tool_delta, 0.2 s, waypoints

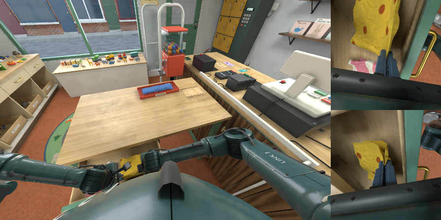R -104 608 195, -28 94 18, 30 26 -92, 3. L -216 607 157, 6 96 28, 29 25 -92, 3. Base. Head 2 44. Camera 1367, 0 69 72, 100 0 0

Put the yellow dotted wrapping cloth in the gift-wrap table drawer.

R502508508494500501501 L499508508494499499501 B500500500 E500500
